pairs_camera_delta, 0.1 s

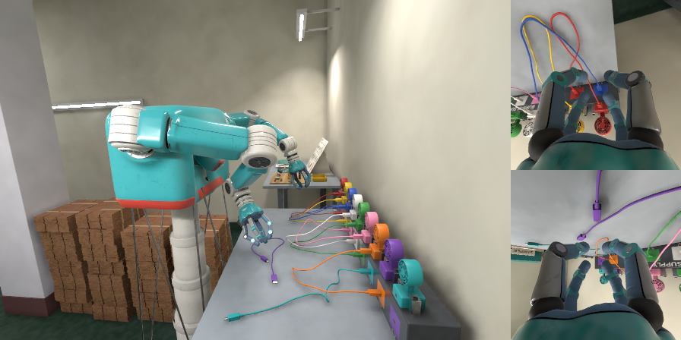R 24 227 853, 43 79 -43, 84 -52 -11, 29, tips 0 -21 123, 21 0 123, 0 21 123, -21 0 123. L 235 76 1274, 36 93 4, -31 8 95, 35, tips 0 24 123, 24 0 123, 0 -24 123, -24 0 123. Base. Camera 465, -5 -98 -19

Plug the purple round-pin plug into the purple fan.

R: position x=-2 y=-1 z=+4 rotation rx=+0.0 ry=-0.8 rz=-0.1 grip=+1 thumb thumb_x=+0 thumb_y=+0 thumb_z=+0 index index_x=+0 index_y=+0 index_z=+0 middle middle_x=+0 middle_y=+0 middle_z=+0 ring ring_x=+0 ring_y=+0 ring_z=+0 | L: position x=+0 y=+0 z=+0 grip=+1 thumb thumb_x=+0 thumb_y=+0 thumb_z=+0 index index_x=+0 index_y=+0 index_z=+0 middle middle_x=+0 middle_y=+0 middle_z=+0 ring ring_x=+0 ring_y=+0 ring_z=+0 | base forward=+0 left=+0 turn_left=+0.0
